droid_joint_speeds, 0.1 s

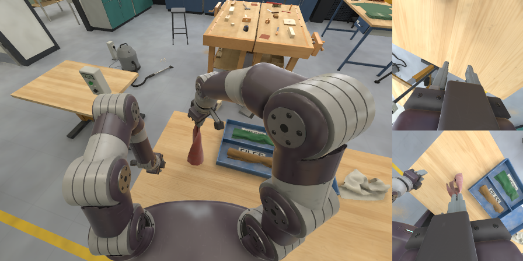R joints -26 11 1 110 0 43 -17, 425 -12 1215, 23 11 -97, 67 -73 8, 2. L joints 1 25 43 118 -2 -26 -99, 373 192 932, 34 -1 -94, -93 17 -34, 43. Torso joints 821. Base. Head 0 52. Camera 17 0 1690, 61 0 -79, 0 -100 0

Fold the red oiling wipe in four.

[-0.09, -0.01, 0.01, 0.00, 0.02, 0.00, 0.82, 1.00, 0.28, 0.22, -0.41, -0.30, -0.39, 1.04, 0.34, 0.54, 0.000, 0.000, 0.000, 0.00, 0.00, 0.00]
